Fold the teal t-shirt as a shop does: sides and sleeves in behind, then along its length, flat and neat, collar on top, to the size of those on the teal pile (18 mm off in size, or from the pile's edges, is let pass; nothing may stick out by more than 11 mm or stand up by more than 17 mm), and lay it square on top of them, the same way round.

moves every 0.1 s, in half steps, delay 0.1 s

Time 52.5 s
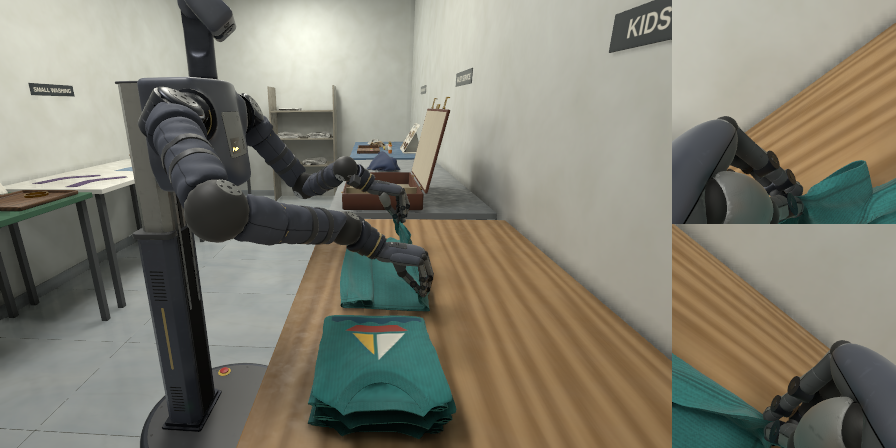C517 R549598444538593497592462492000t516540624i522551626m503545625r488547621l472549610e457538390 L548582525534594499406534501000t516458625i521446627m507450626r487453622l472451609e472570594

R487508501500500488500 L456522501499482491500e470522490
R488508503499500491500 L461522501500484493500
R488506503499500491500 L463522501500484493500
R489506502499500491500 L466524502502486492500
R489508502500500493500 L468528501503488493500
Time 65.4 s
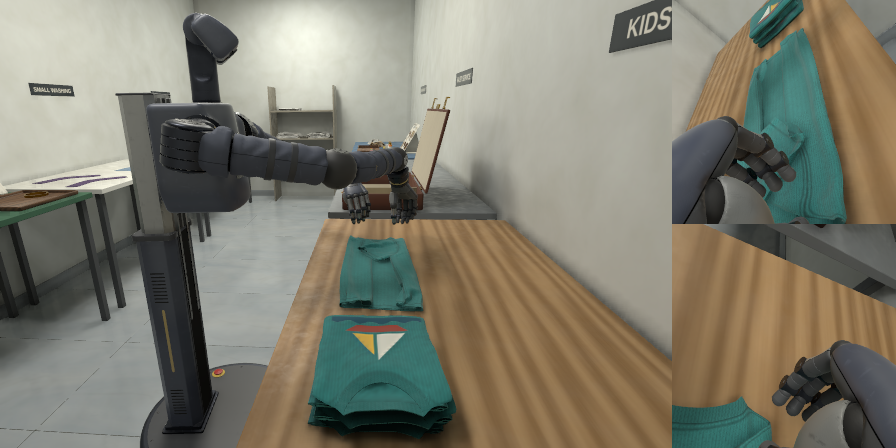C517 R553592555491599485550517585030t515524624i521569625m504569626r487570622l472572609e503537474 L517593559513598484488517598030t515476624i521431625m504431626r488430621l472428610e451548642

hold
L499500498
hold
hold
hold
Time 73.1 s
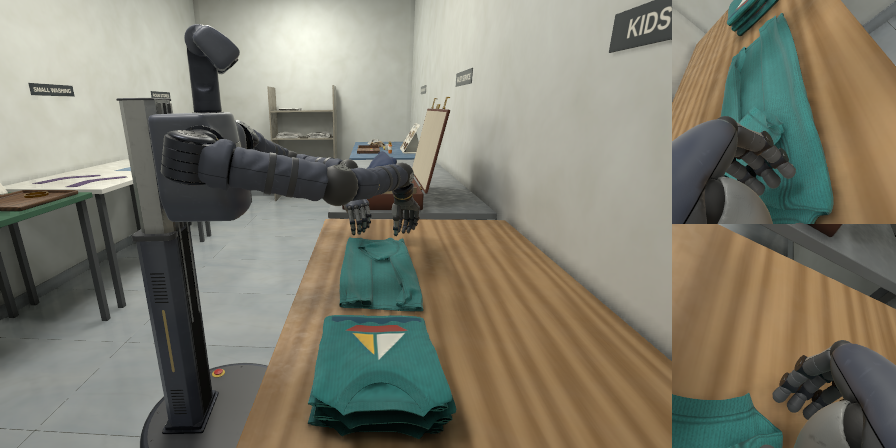C517 R554600553490599496543508590037t515521624i521573626m504573625r487573622l472575609e503545469 L517600558510599491491510599038t514480624i522427626m503427626r487427621l472425609e455554640

R502502499507498500500 L500502500505500501500
R501504497 L499504498505500501500
R499506498 L499504498
R498508501 L500508500
R500510500 L500512500
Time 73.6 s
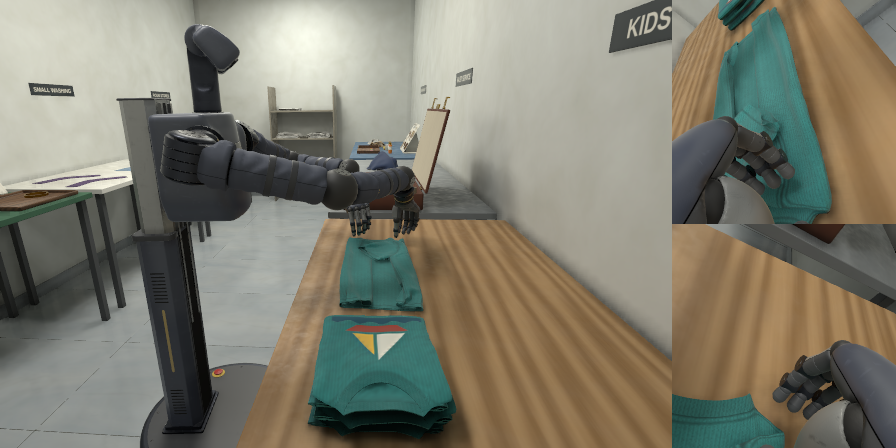C517 R554601553490599499542505590037t515521624i521573626m504573625r487573622l472575609e503547468 L517601558509599494491506599037t515479624i521427626m504428625r487427621l472425609e456554639

R500512500 L500512500
R500514500 L500512500
R498512501 L499512498
R498510501 L499512498
R500510500 L500512500
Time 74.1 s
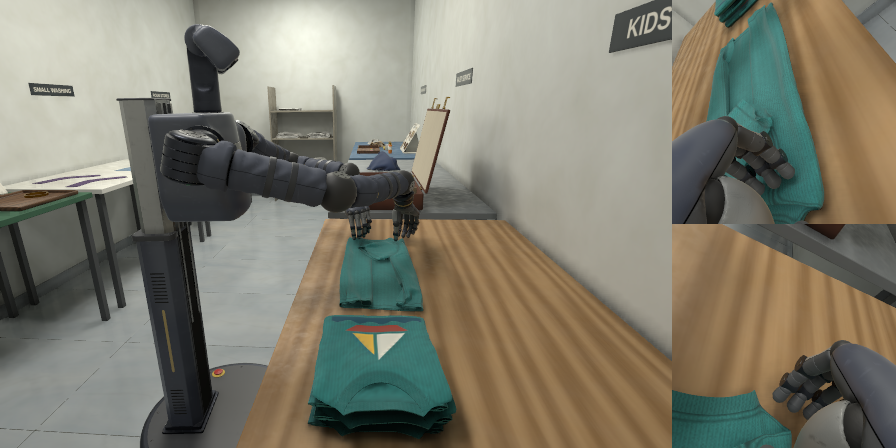C517 R554605553490599499542505590037t515521624i521573626m504573625r487573622l472575609e502549468 L517605558509599494491506599037t515479624i521427626m504428625r487427621l472425609e456556639

R502510499 L500510500
R502510499 L500510500
R499510498 L500510500
hold
R499504498 L500504500
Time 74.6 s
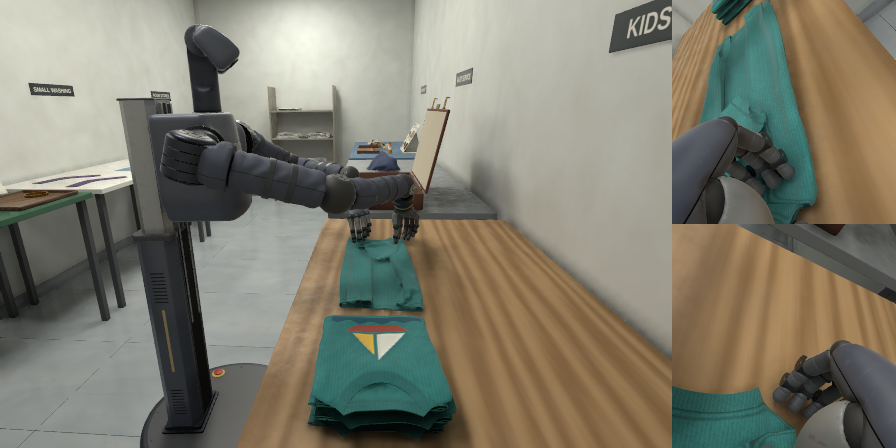C517 R554607553490600499542505590037t515521624i521573626m504573625r487573622l472575609e502550469 L517607558509599494491507599037t515479624i521427626m504428625r487427621l472425609e456557638

L500504500i500501500
Rt500500501
Rt500502501i500496500m500498501r500497500l500497500 Lt500497500i500504500m500502500r500502500l500503500
R501504497503500498500t500504500i500493499m500496500r500495500l500495500 L500504500497500499500t500495500i500506500m500505500r500504500l500506500
R499506494508500493500t500506500i500493500m500495500r500495500l500495500 Li500506500r500504500
R496506493508500493500t500506500i500494500m500495500r500495500l500495500e504506472 L501506502497500499500t500495500i500507500m500505500r500504500l500505500
Ri500495500m500495500r500495500l500495500 L500506500t500495500i500507500m500505500r500504500l500505500
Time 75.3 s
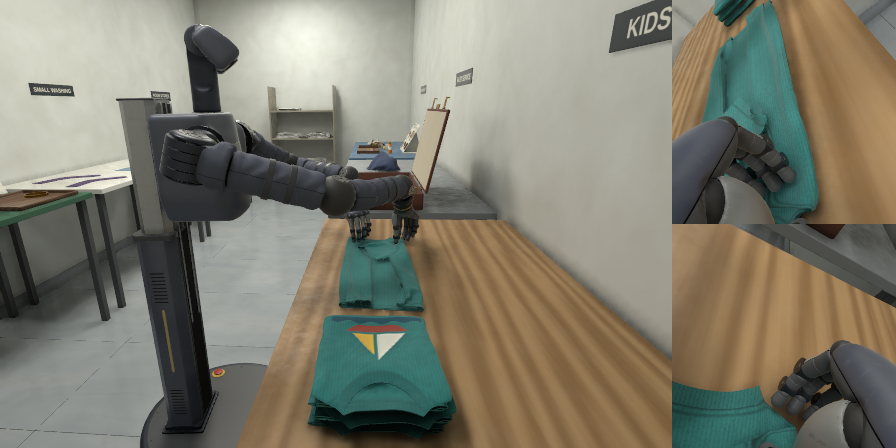C517 R553607553493600503542501591028t515524624i521566626m504568625r487568622l472570609e502551465 L517607558510599493491508599028t515476625i521432626m504432625r487431621l472431609e455557639

R500508500t500505500i500494500m500495500r500495500l500495500 Lt500495500i500507499r500504500l500505500
Rt500505500i500494500m500495500r500495500l500495500 Lt500495500i500508499m500505500r500504500l500505500
Rt500505500i500494500m500495500r500495500l500495500 Lt500495500i500507499m500505500r500504500l500505500
Rt500505500i500494500m500495500r500495500l500495500 Lt500495500i500506500m500504500r500504500l500505500
Rt500506500i500494500m500495500r500494500l500495500 Lt500494500i500506500m500505500r500504500l501505500
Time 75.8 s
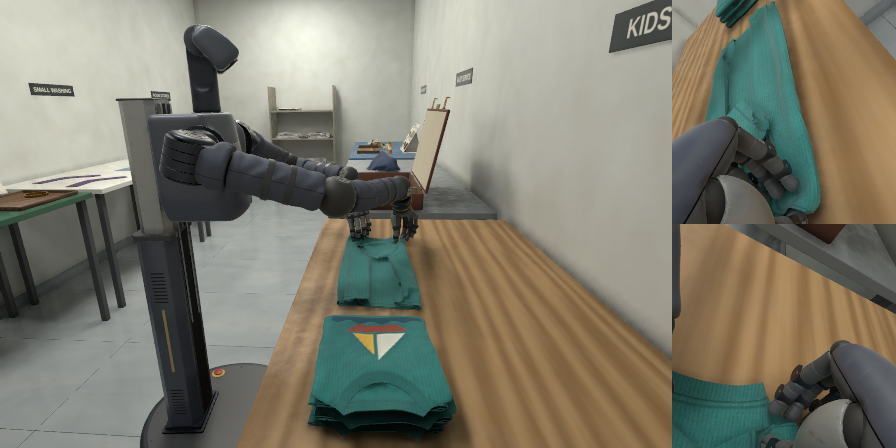C517 R553607553494600503542500591014t515530625i521557626m504561625r487560622l472562609e502550464 L517607558510599492491509599014t515470625i521441626m504440625r487437621l472439609e455557639

Rt499506500i500493500m500495500r500494500l500495500 Lt500494499i500506499m500505500r500504500l501505500
Rt499506500i500493499m500494500r500494500l500495500 Lt501493499i500506499m500505500r500504500l500505500
Rt499507499i500494498m500494499r500494500l501495500 Lt501493499i500502499m500505500r500504500l500504500
Rt500508499m500494499r500494500l501495500 Lt501494500m500505500r500504500l500504500
Rt500503499m500494499l500495500 Lt501494500m500505500r500504500l500505500
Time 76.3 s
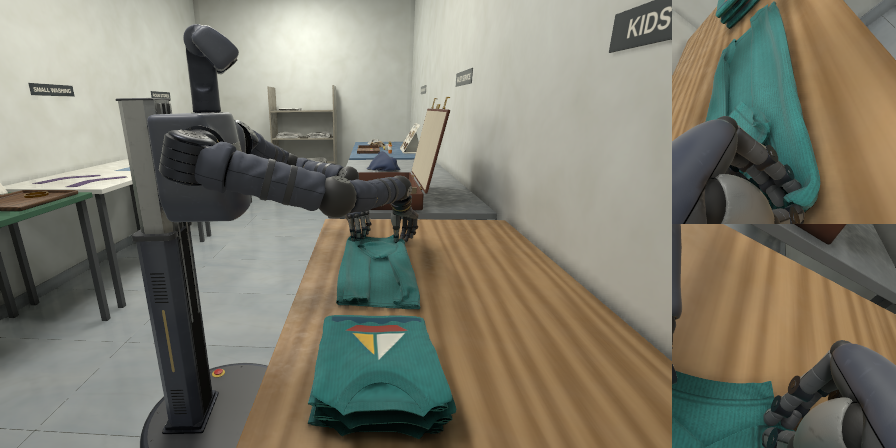C517 R553606553494600503542500591000t515536625i522549625m504554626r487552622l472555609e502550464 L517607558510599492491509599005t514465625i521444626m504446626r487443621l472445609e455557639

Rm500495500l500496500 Lt501493499m500506499r500505500l500505500
Rt500508498i499499500m500499499 Lt502492498i500504499m500503499r500507500l500503500
Rt502523492i498492497m501496497 Lt503477491i499512495m500507496r500506500
Rt504535484i498485493m501492495 Lt505465483i499519492m501510494
Rt505537479i498482490m501489494 Lt507460478i499522490m501512493
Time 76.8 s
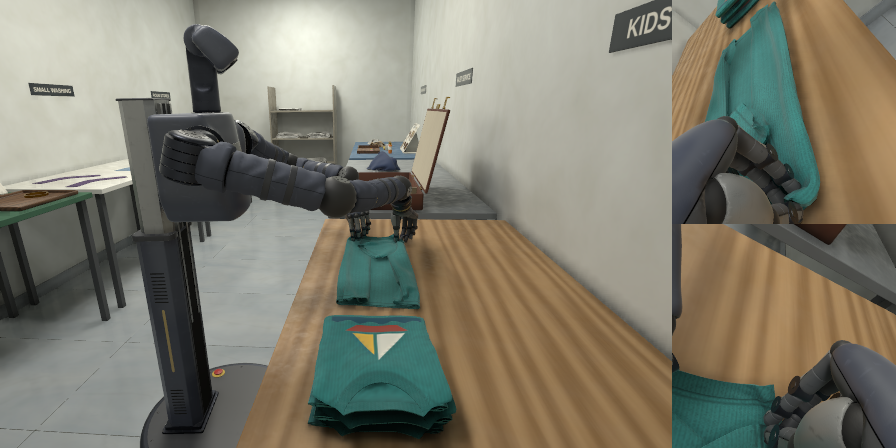C517 R553607553494600503542500591000t515540624i521548625m504551626r487548622l472549609e502550464 L517607558510599492491509599001t513462625i521445626m504448626r487451622l472451609e455557639

Lt507461479
Ri499481490 Li497520491
Rt506535480
hold
hold
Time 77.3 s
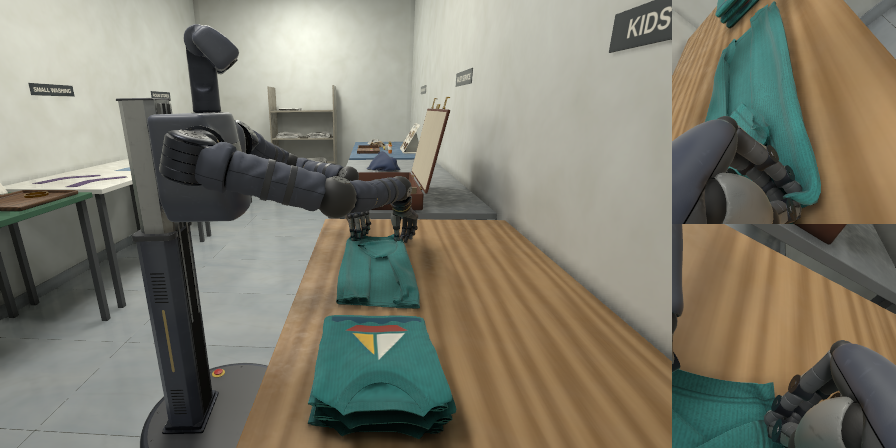C517 R553607553494600503542499591000t514543623i521549625m504552626r487548622l472549609e502550464 L517607558510599492491509599000t514460624i522446626m504447626r487453621l472451609e455557639

Lm501514493
hold
Lt506462479i497521490
hold
R502506499 L498506501
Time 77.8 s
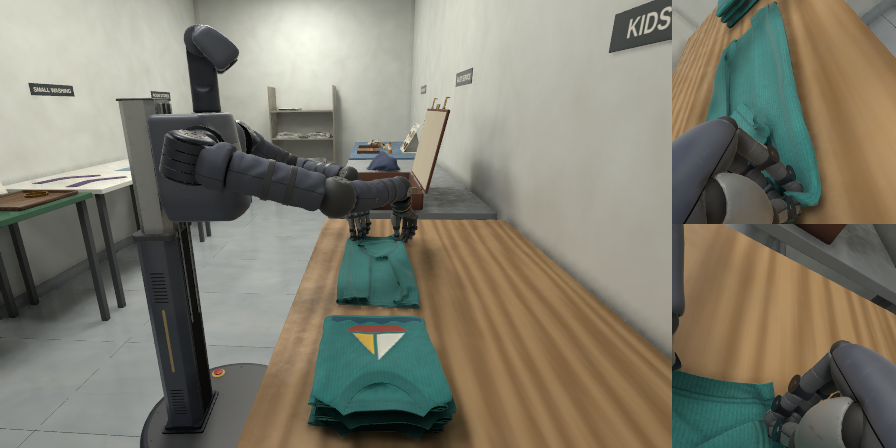C517 R553607553494600503542499591000t515543623i521549625m504552626r487548622l472549609e502550464 L517607558510599492491509599000t513458624i521446626m501449626r487453621l472451609e455557639

R501502497 L500500500
R502496496500498500500 L499496498501500502500
R501490495 L500490496
R501484495502500499500 L499486494503500501500
R500480496504500500500 L499482494
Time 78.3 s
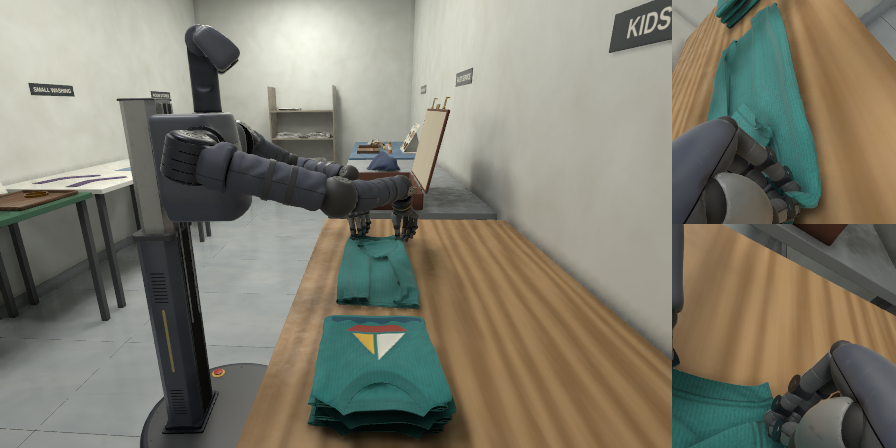C517 R553606552494600503541499591000t514543623i521549625m504552626r487548622l472549609e502550463 L517605557509599493491508599000t513458624i520445626m501449626r487453621l472451609e455556639

R498480497 L499480494503500501500
R499482494502498499500 L500480496503500501500
R500484496 L500484496503500501500i500523489
R500486496502498499500 L500486496
R499488498 L501490497
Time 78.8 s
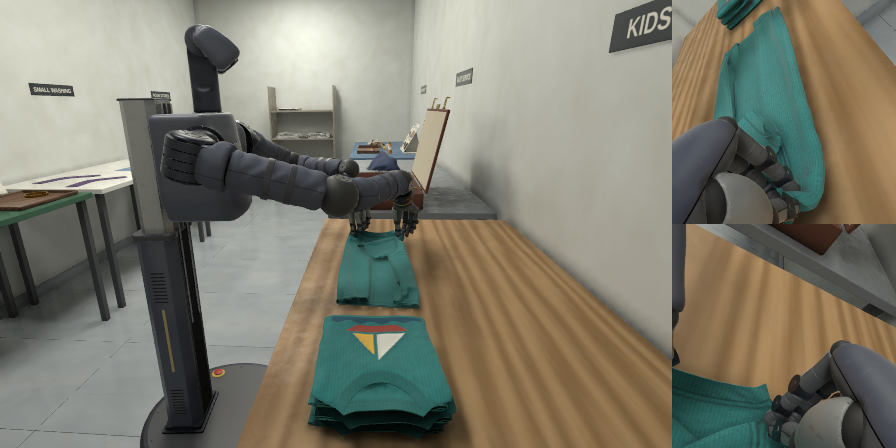C517 R553601551495600506541497591000t514543623i521549625m504552626r487548622l472549609e503549460 L517601556509599495491505599000t513458624i520445626m501449626r487453621l472451609e457555638

R499494498 L499494498
hold
L500500500
hold
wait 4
R500494493 L499494494502502499500
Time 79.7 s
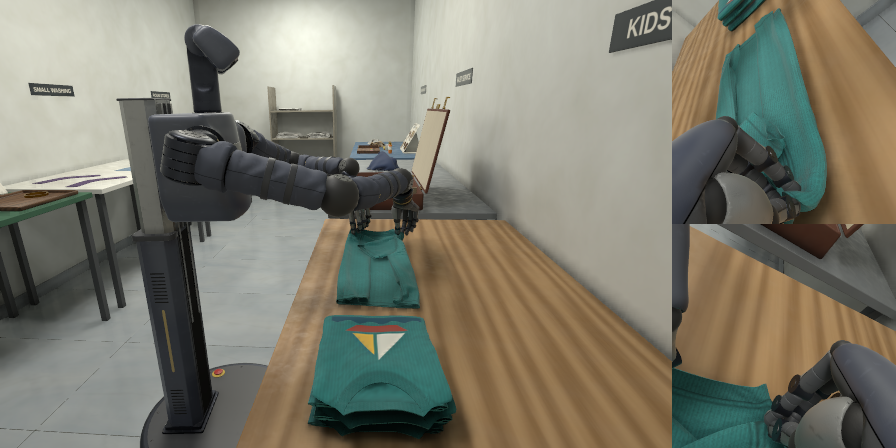C517 R553600551495600506540496592000t514543623i521549625m504552626r487548622l472549609e503548459 L517600556509599495491505599000t513458624i520445626m501449626r487453621l472451609e458555638

R499488487502498499500 L499488487
R499484482 L499486482503502501500
R497486480502496499500 L497484480503502501500
R499484479502496499500 L498484478503502501500
R498484478503496501500 L498484478503502501500
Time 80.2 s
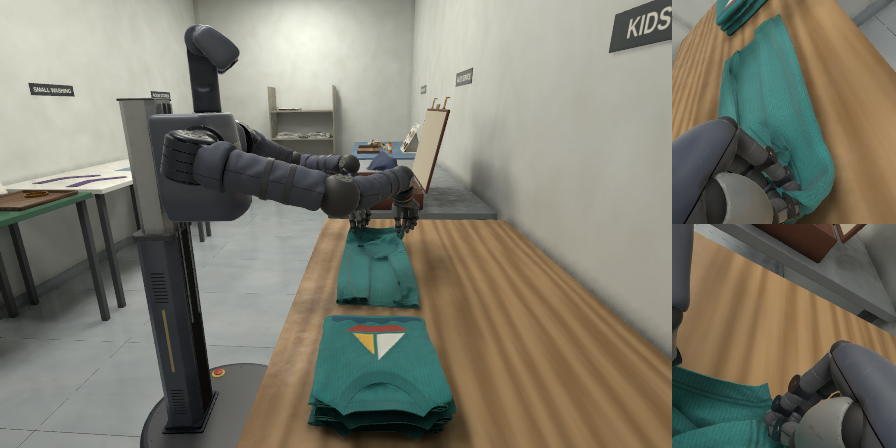C517 R553596546496600507538495592000t514543623i521549625m504552626r487548622l472549609e503548454 L516596551509600497493503600000t513458624i520445626m501449626r487453621l472451609e462555636

R497482476503496501500 L497482476503502501500
R498482473502494499500 L498482473503504501500
R498482473503494498500 L497484472
R497484472504494500500e497496469 L497484469502502499500
R497486469504494500500e496496467 L497484469504502500500
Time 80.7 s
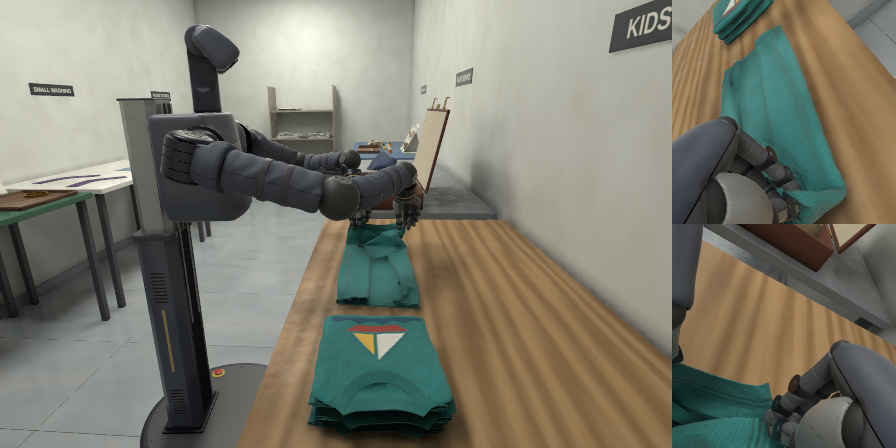C517 R552592539496599510533492594000t514543623i521549625m504552626r487548622l472549609e503547446 L516592544509600499495501600000t513458624i520445626m501449626r487453621l472451609e468556632

R498486466503494498500e495496465 L498486466504504500500
R497488464503494498500 L496488463503504501500
R496488463503494498500 L496488463
R495488461504494500500 L497486460502502499500
R496488458504494500500 L496486458503504501500
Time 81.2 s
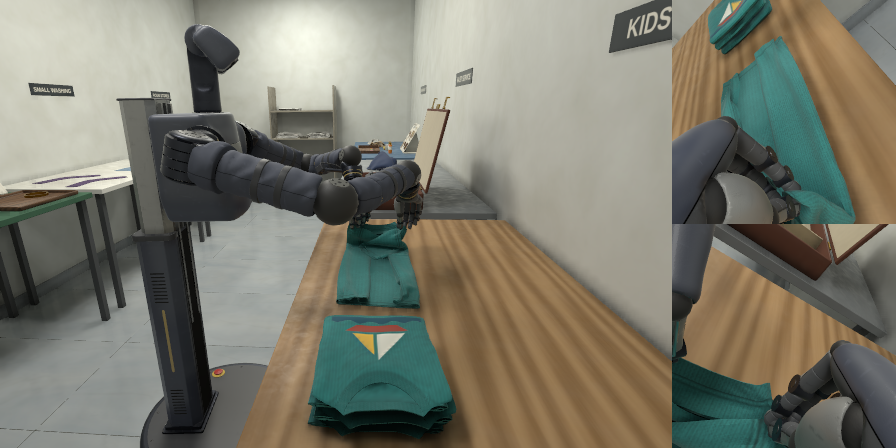C517 R552588531497599513528488595000t514543623i521549625m504552626r487548622l472549609e501547438 L515589536508600502497499600000t513458624i520445626m501449626r487453621l472451609e474556627

R497488457503494498500 L497488457504504500500
R497490457503492498500 L496490455e532494469
R496492455505492497500 L496492455503502501500
R494494455505492497500 L496494455503504501500
R495498454504494500500 L495498454502504499500
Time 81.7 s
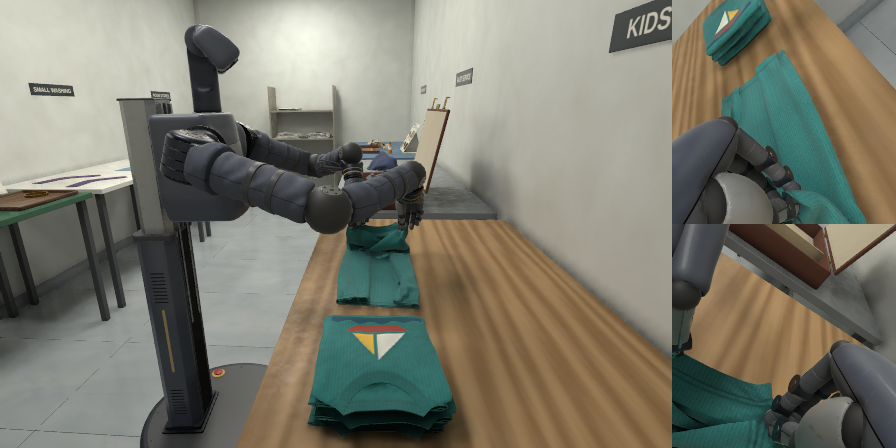C517 R550586518499598518521483596000t514544623i521549625m504552626r487548622l472549609e497549426 L514586523508600505501495600000t513458624i520445626m501449626r487453621l472451609e484556615

R496500455504494500500 L494498452502504499500
R498500454504494500500 L495500454
R495500454504492500500e482502466 L497500453504502500500
R495500454506492499500e482500466 L496500451504502500500
R497500453506494499500 L496500451503504501500
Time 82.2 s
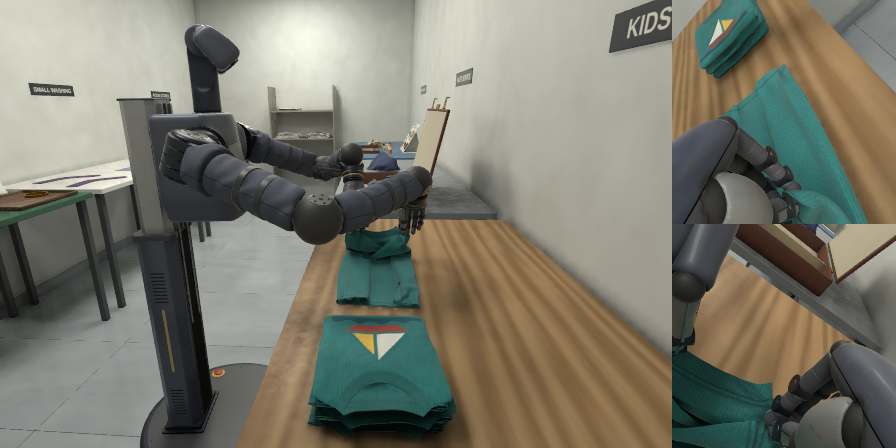C517 R549586506498598522515478596000t514544623i521549625m504552626r487548622l472549609e492550418 L513586510509599508503492600000t513458624i520445626m501449626r487453621l472451609e491556604

R497500453504494500500 L494500452502504499500
R495502454504494500500 L495500454502502499500
R495502454503494498500 L495500454502502499500
R495502454503494498500 L497502453502504499500
R496500455506492499500 L496500451504504500500
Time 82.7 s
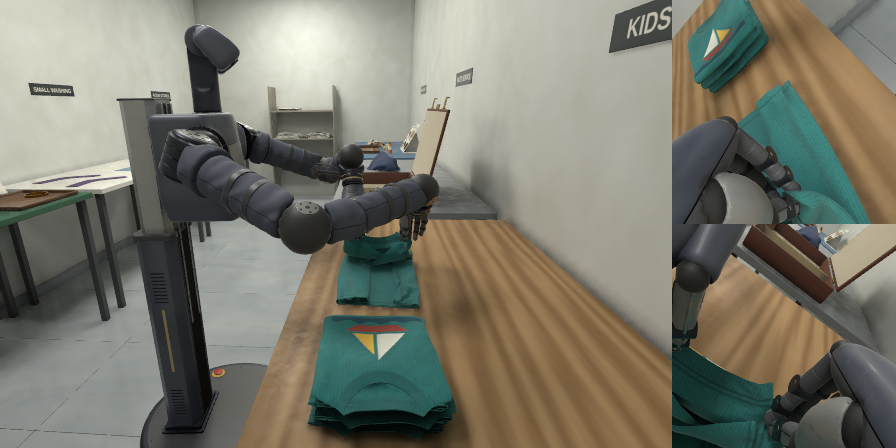C517 R548586495499597526510475596000t514544623i521549625m504552626r487548622l472549609e488552412 L512586499509599509506490599000t513458624i520445626m501449626r487453621l472451609e495556594

R498502454504492500500 L494500452
R496502455504494500500 L495502454502502499500
R496502455504496500500 L496502455502502499500
R496504458506494499500 L496504455502502499500
R496508458505494497500 L496506458502502499500
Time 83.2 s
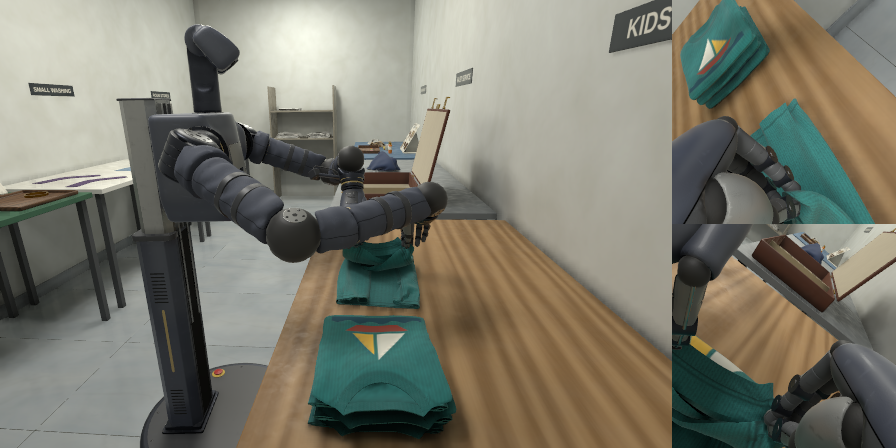C517 R547586482498595531503469595000t514544623i521549625m504552626r487548622l472549609e483554406 L511586485510599512509487599000t513458624i520445626m501449626r487453621l472451609e499555579

R497510460503494498500 L496510458502502499500
R498512462504494500500e487498487 L496510458502502499500
R498512462504496500500 L497512460
R498512462503496498500 L498514462500502500500
R495514465503494498500 L496514463503502501500
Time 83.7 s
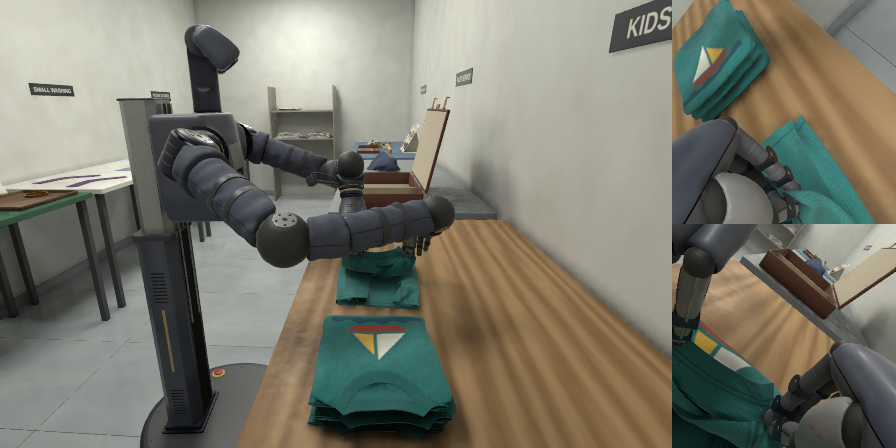C517 R547590472498594535498465594000t514544623i521549625m504552626r487548622l472549609e479555402 L510590474510599513510486598000t513458624i520445626m501449626r487453621l472451609e500555568

R496514467503496498500 L497512464502502499500e502492464
R497514469504496500500 L496512467502502499500e505482469
R497514469504496500500 L495514468e506476475
R497514472503496501500 L496514470500502500500e506474475
R498514473502496499500 L500512472500502500500e506472475
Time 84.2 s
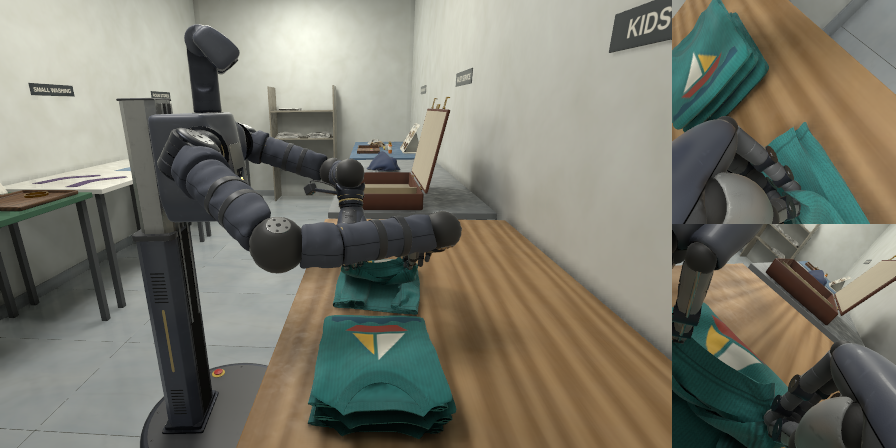C517 R546593464498592538495462592000t514544623i521549625m504552626r487548622l472549609e477556401 L509593466511598515511484598000t513458624i520445626m501449626r487453621l472451609e501552561

R499514475502498499500 L498512473e504476476
R497512476503498501500 L497512476e502482476
R498512478 L496512479500502500500e500488477
R499512482502498499500 L497512480502502499500e498490478
R499512482 L499512482e496498479
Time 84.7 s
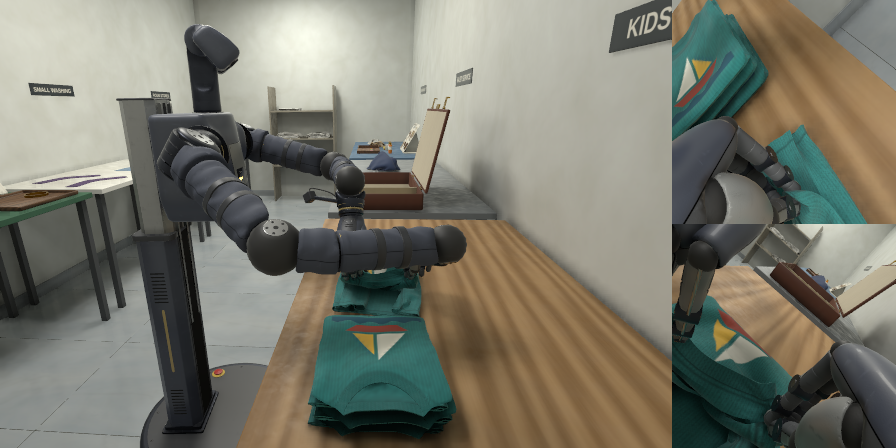C517 R545597457497592540492460591000t514544623i521549625m504552626r487548622l472549609e476557401 L509597459511598516513483598000t513458624i520445626m501449626r487453621l472451609e501546553

R498510485501498502500 L500510484e496502481
R499508491 L498506489e498500489
hold
hold
hold
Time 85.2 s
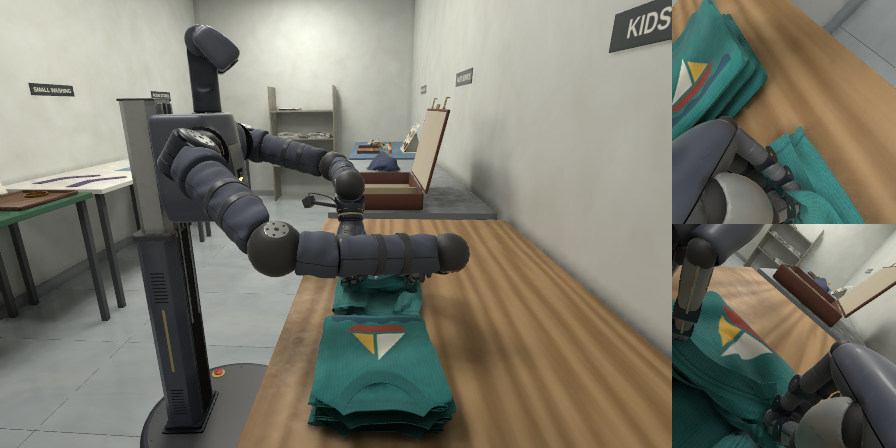C517 R545598455496591541492459591000t514544623i521549625m504552626r487548622l472549609e476558401 L508598456511598516513483598000t513458624i520445626m501449626r487453621l472451609e501546551

hold
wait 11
R499494498502500499500 L498494501
R498488497503502498500 L497488499503502501500
R496482493504502500500 L498484497
R495480491505502501500 L497484495
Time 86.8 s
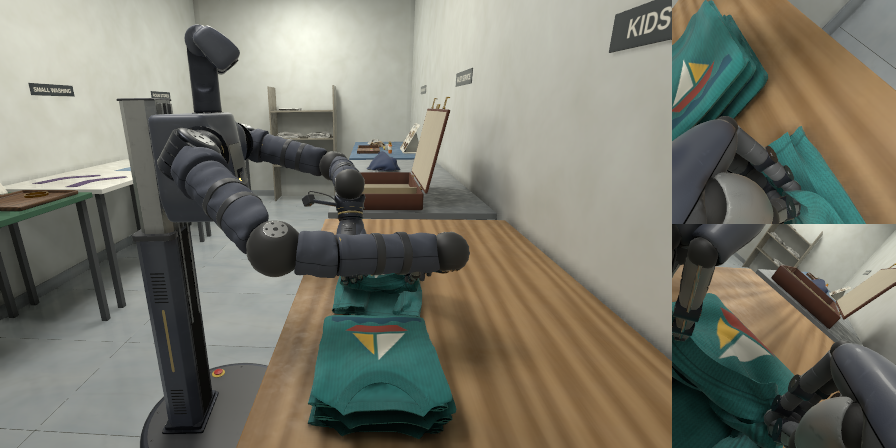C517 R545597455497591542492458590000t514544623i521549625m504552626r487548622l472549609e475557400 L508597456511598517514482597000t514458624i520445626m501449626r487453621l472451609e501545550

R495480491505502501500 L494484494502500499500
R494482490505504501500 L494484494503502498500
R494486487507504500500 L495484491504502500500
R495488484507504500500 L497486490
R494490483507502500500 L495488489503502501500
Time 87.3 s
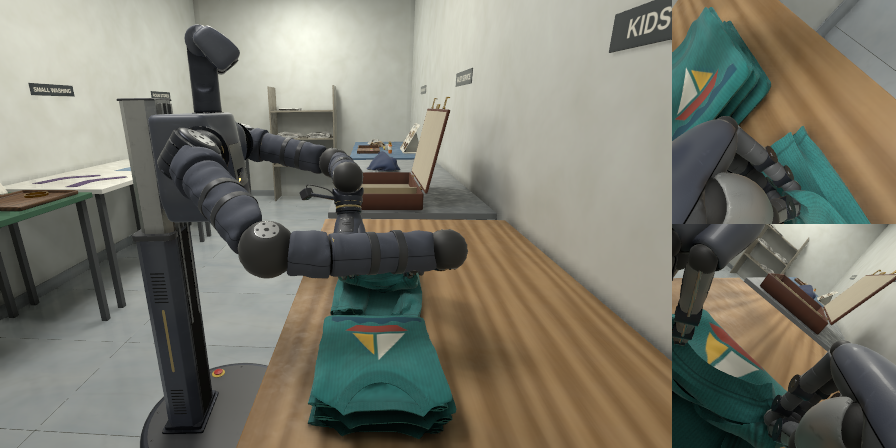C517 R544592452498588547495453588000t514544623i521549625m504552626r487548622l472549609e472557397 L507592455512597519515479597000t514458624i520445626m501449626r487453621l472451609e501542547

R494492483509502499500 L494490490504502500500
R494494483509504499500 L494492487503502498500
R494494483507504500500 L494494487503502498500
R495498484505502501500 L494494487
R497500488 L497496490
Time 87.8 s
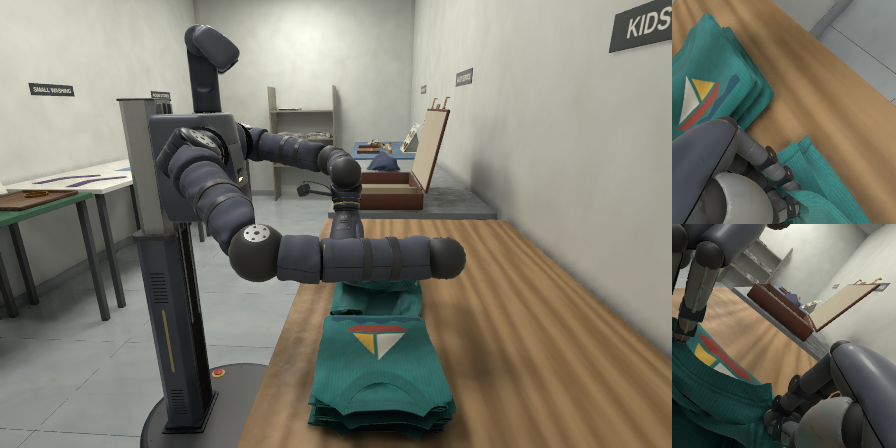C517 R542590448499585553498447585000t514544623i521549625m504552626r487548622l472549609e470557396 L506590452513597522516477596000t514458624i520445626m501449626r487453621l472451609e500540543

R499500494503500501500
R499498498
hold
hold
R500500500
hold
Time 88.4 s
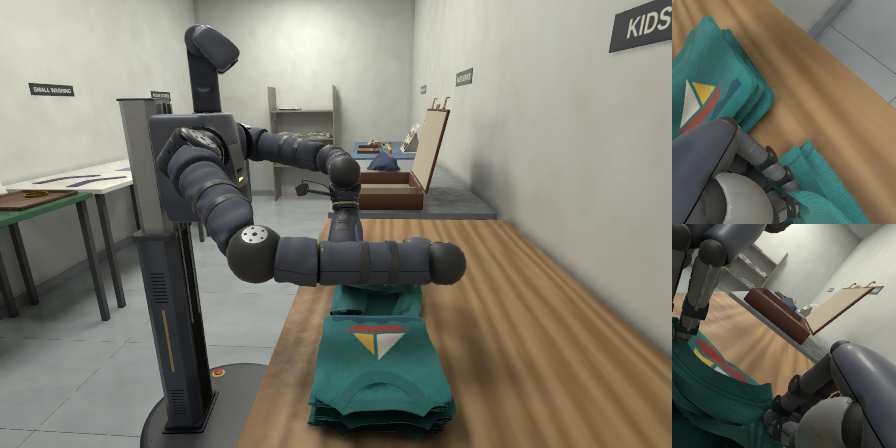C517 R542590446499584555498445584000t514544623i521549625m504552626r487548622l472549609e469558395 L505590450513597522516476596000t514458624i520445626m501449626r487453621l472451609e499540541

R500496500499502498500 L498496501
R501490502497502499500 L499490503500502500500
R502484503497504499500 L499484505498502501500
R503480505497504499500 L500480507496502500500e508482516
R501476506498504501500 L501476509496500500500e509474515
R502474508496504500500 L502472511496500500500e509474523
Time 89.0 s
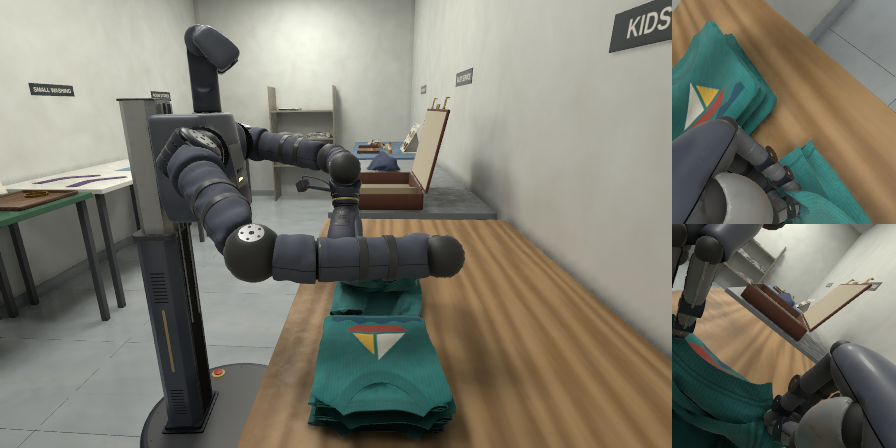C517 R542587446500585553500447585000t514544623i521549625m504552626r487547622l472549609e468556394 L505587451513597520517478596000t514458624i520445626m501449626r487453621l472451609e500538543

R502472508496506500500 L501472513495502503500e509482518
R503472510496506500500 L501470513494502501500e509478523
R505470511497506499500e497482490 L502470515496502500500e510470524
R503470512496506500500 L502470515496502500500e507470524
R503470512496506500500 L501470518497500502500e506480522
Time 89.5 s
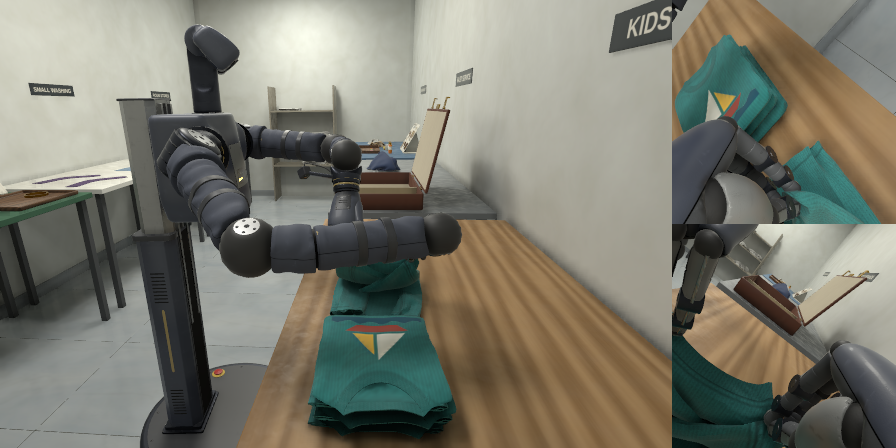C517 R544579449503587550505450586000t514544623i521549625m504552626r487548622l472549609e467551392 L506579455512598515519483597000t514458624i520445626m501449626r487453621l472451609e503529550

R504470514496504500500 L500470516497500502500e505486520
R504472514496504500500 L503472517496502500500e506482525
R506474513497504499500e499496498 L503472517496502500500e506470525
R504476514497504499500e504492500 L503474517497500502500e503470524
R504476514496504500500 L502476515497500502500
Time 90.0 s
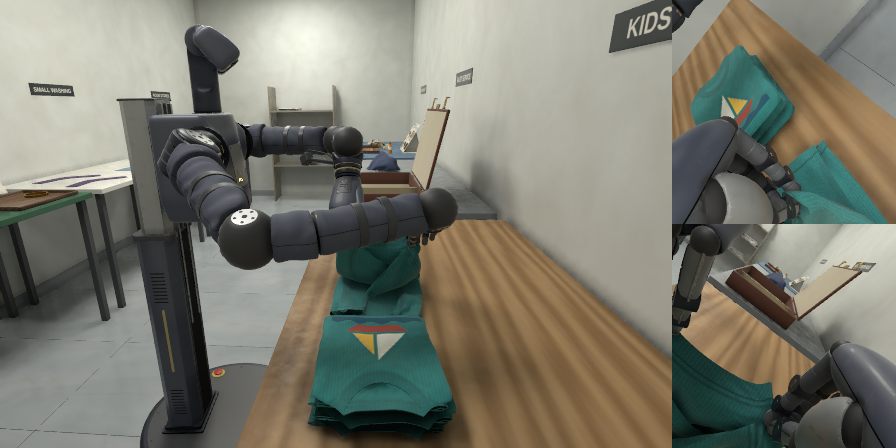C517 R545572452505588546508453588000t514544623i521549625m504552626r487548622l472549609e468549391 L507571459511599511520487597000t514458624i520445626m501449626r487453621l472451609e504523556

R503480512 L502480515497502502500
R502484511498502501500 L503482512
R502488508 L502488508498500501500
R500494504
R498498501499500498500
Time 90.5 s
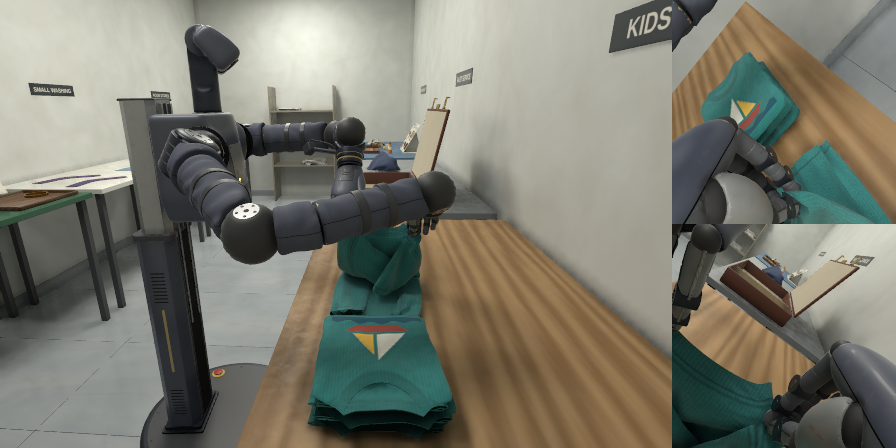C517 R545568455505590544511456589000t514544623i521549625m504552626r487548622l472549609e469547391 L507567462510599509520489597000t514458624i520445626m501449626r487453621l472451609e505522559

hold
R500500500
hold
hold
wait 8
R500504496 L498504497
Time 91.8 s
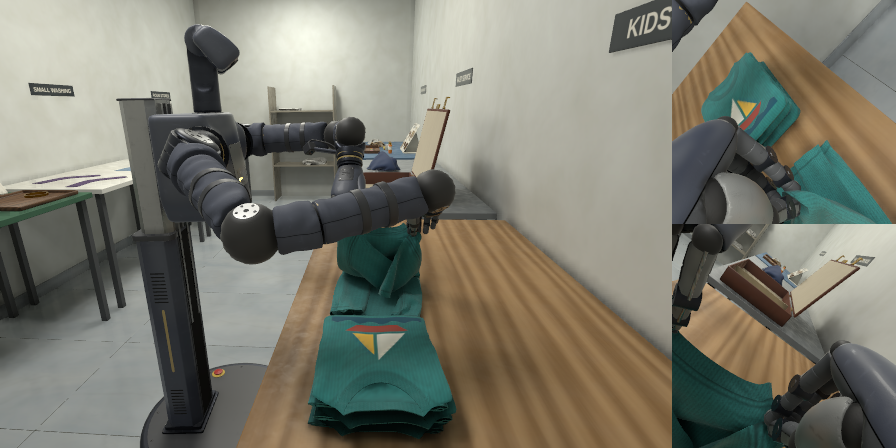C517 R545568455506590544510456589000t514544623i521549625m504552626r487548622l472549609e469547391 L507567462510599509520489597000t514458624i520445626m501449626r487453621l472451609e505522559

R498510489 L497510490502500499500
R498514485 L496516486502498499500
R498516485500498500500 L498516485
R498520485 L497518483502498499500
R498522485500498500500 L497522483
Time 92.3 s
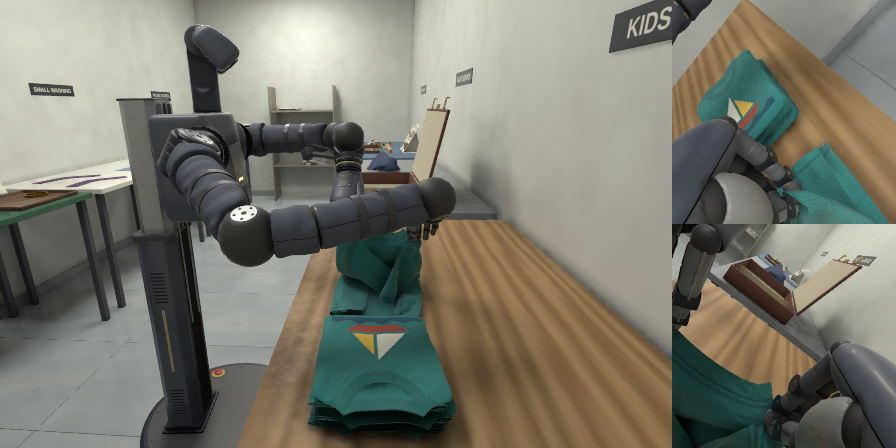C517 R545571452505590544509456589000t514544623i521549625m504552626r487548622l472549609e468548391 L507570459510599510519488597000t514458624i520445626m501449626r487453621l472451609e504524557

R497524480500498500500 L496524481502498499500
R497526480500498500500 L495526480502498499500
R497528480500498500500 L497528480502498499500
R496528481498496501500 L496528481502498499500
R496528481 L496530481503498501500
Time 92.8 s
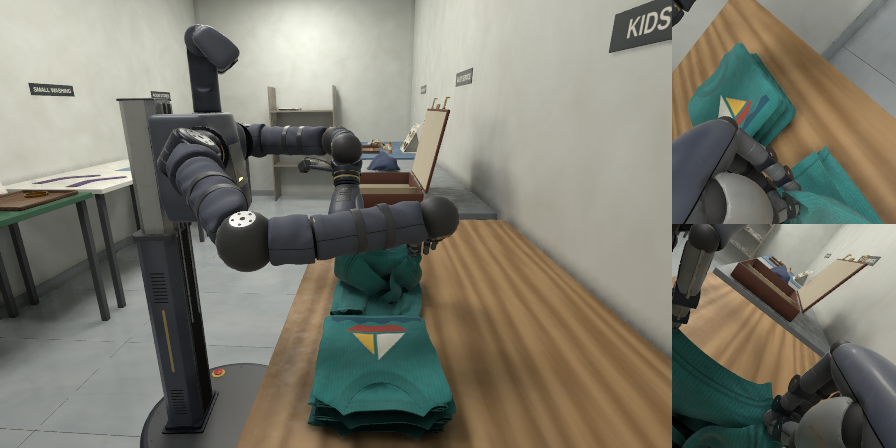C517 R544579446504590544507456589000t514544623i521549625m504552626r487547622l472549609e467551391 L506578453511599512517486598000t514458624i520445626m501449626r487453621l472451609e503527550

R497530483500498500500 L495532480503498501500e493504474
R497532483500498500500e498504501 L496532479502498499500e492506475
R497532483500496500500 L496532481502498499500
R497530483 L495532484502498499500
R496532486500498500500 L496534486503500498500e491530477
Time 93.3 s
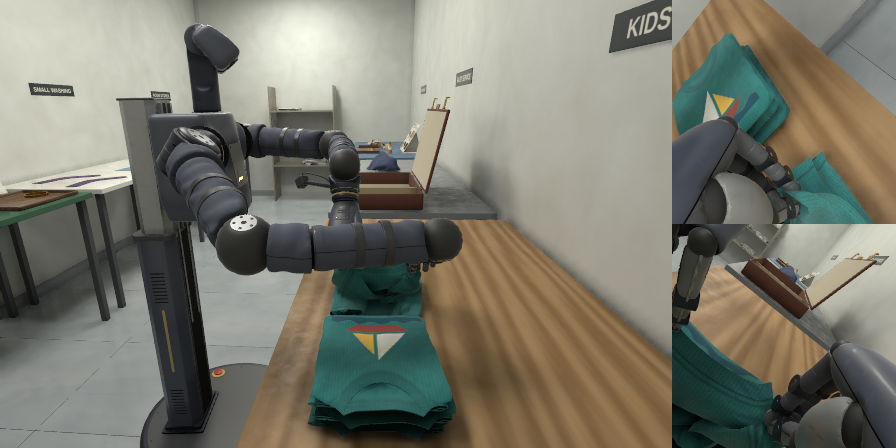C517 R543587442503590544505456590000t514544623i521549625m504552626r487548622l472549609e467552392 L504587448511598515515484597000t514458624i520445626m501449626r487453621l472451609e501530543

R496532486500498500500 L499532487e490540480
R497532488500498500500 L497530488502500499500
R498528489 L498528489502500499500
R499526491498498501500 L498528492503500501500
R498524492 L499526494503500501500
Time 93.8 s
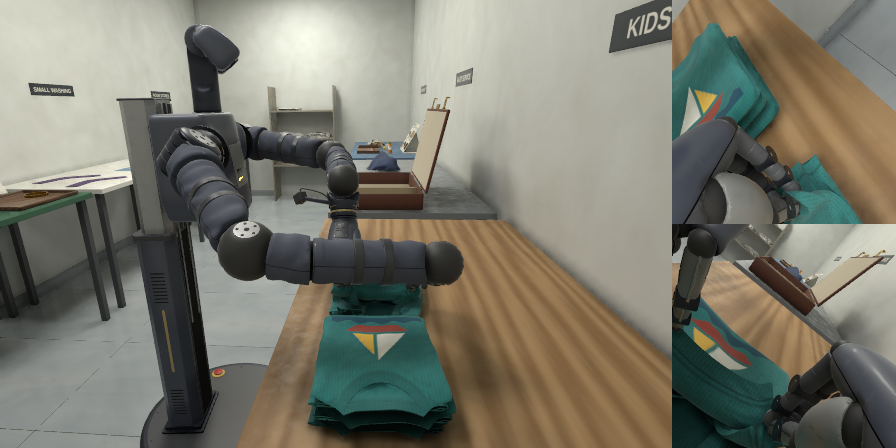C517 R543595439502590544504456590000t514544623i521549625m504552626r487548622l472549609e467555392 L504594445512598517515481597000t514458624i520445626m501449626r487453621l472451609e499536539

R499524494500498500500 L500524496503500498500e492520491
R499522494 L498520497e493524488
R500516496 L498516497502500499500e493522492
R499508498
L500502500
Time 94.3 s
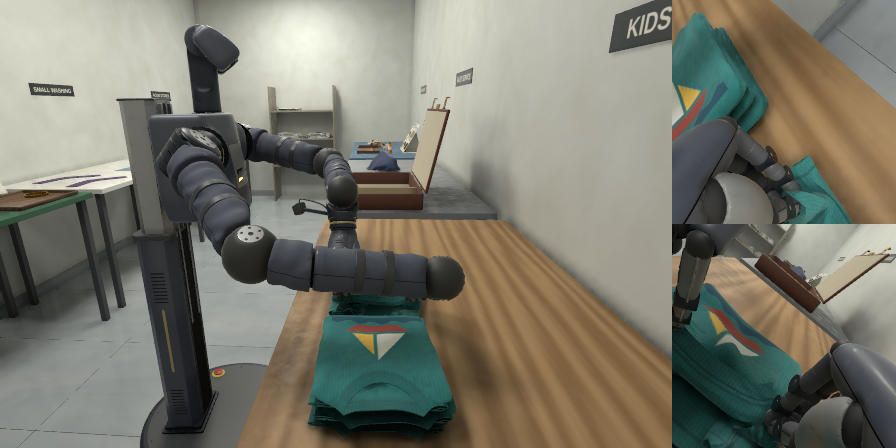C517 R542600437501590544503456590000t514544623i521549625m504552626r487547622l472549609e468557394 L504600444512597519515479597000t514458624i520445626m501449626r487453621l472451609e497542536

R500500500
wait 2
R500500500 L499500498498500501500
R499500498 L498500497497500502500
R500500496 L499502494496500500500
R499502494497500499500 L499502494496500500500
R499502494 L498502492494500501500
